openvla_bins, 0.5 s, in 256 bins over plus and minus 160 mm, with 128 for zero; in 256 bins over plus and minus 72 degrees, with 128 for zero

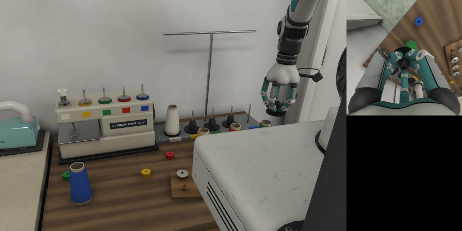R 346 -30 930, -2 90 43, -99 5 -16, 20, tips 0 -18 146, 16 -5 146, 10 15 146, -11 16 146, -17 -5 146. Base. Camera 524, 2 -90 -44

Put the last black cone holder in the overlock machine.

105 86 207 128 128 128 10 128 128 128 128 128 128 128 128 128 128 128 128 128 128 128 128 128 128
